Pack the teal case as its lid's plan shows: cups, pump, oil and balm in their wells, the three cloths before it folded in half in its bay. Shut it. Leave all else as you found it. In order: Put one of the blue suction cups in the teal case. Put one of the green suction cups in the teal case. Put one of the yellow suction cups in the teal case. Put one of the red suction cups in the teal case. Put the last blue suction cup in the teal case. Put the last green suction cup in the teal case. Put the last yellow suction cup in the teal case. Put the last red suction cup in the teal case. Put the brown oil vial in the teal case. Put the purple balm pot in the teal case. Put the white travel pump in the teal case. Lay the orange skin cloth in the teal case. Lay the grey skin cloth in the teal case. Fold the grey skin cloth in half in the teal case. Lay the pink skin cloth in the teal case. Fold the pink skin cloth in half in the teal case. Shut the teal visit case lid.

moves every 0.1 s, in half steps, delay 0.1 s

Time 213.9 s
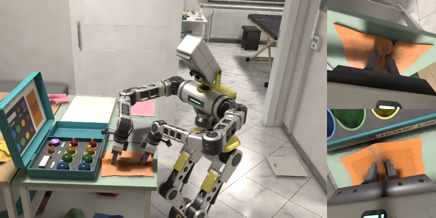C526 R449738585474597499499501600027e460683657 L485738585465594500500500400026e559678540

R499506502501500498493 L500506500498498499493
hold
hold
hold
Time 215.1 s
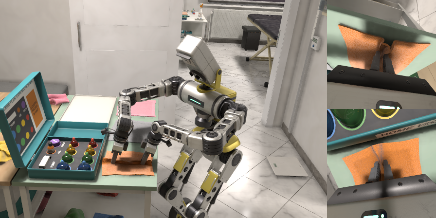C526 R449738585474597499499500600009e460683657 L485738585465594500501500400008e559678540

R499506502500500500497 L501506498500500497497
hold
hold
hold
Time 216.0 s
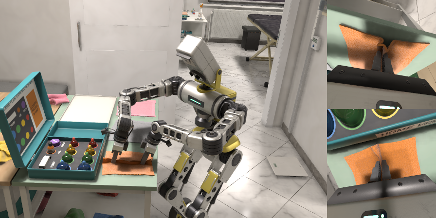C526 R449738585474597499499501600006e460683657 L485738585466594499501500400006e559678540

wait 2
R496494502 L501492498
R495480503 L501478498500500500500
R495464503500502503500 L500462500500500503500
R496452502501502506500 L502452501500500503500
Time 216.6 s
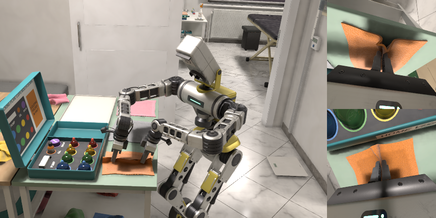C526 R449734585474597499499501600005e459681658 L485734585465594499501500400006e560676539

R497448500502500507500 L502448501499502504500
R498448499501500506500 L502448501501502506500
R500448500501500506500 L503450500501500506500
R497446500499500507500 L501450498
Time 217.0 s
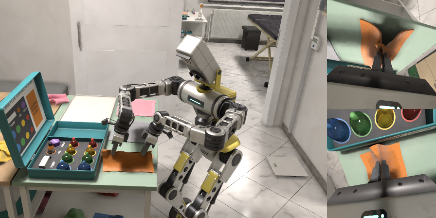C526 R449723585470595500499500600005e459675657 L485722585461592500501500400006e561671538

R497448500499500507500 L500448500500500503500
R497448500502502507500 L500448500501500506500
R497448500502502507500 L502450501501500506500
R499448502501500506500 L503450500499500504500
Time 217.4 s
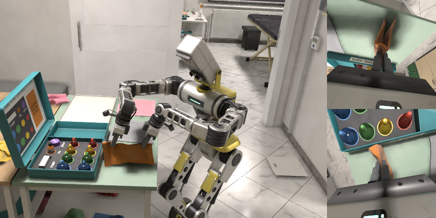C526 R449713585466594500500499600005e460671656 L485712585458591500501500400006e562667538

R499448502501500506500 L502448501499502504500
R497448500499500507500 L502450501501502506500
R497454500e506464499 L501456498500500503500
R497464500e507460498 L501464498
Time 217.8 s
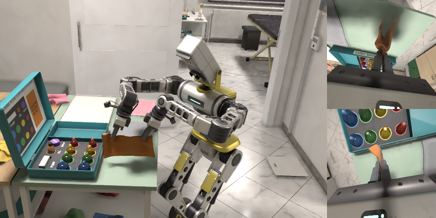C526 R449701585463593500499500600005e461663656 L485701585455589500501500400006e564661538

R497480500e504474501 L500478500
R497492500 L500494500
hold
hold
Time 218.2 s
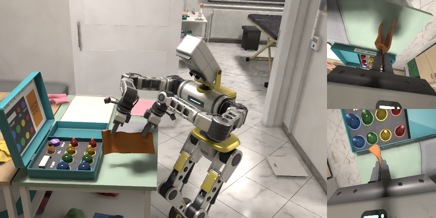C526 R449698585463593500499500600005e462659656 L485698585455589499501500400006e564660539

hold
hold
hold
B500500499
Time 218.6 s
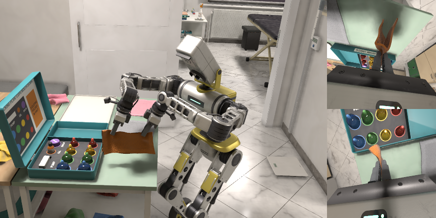C526 R449698585463593500499500600005e462659656 L485698585455589499501500400006e564660539

B500500490
B500500474
R495502503 L500500503 B500500457
B500500445
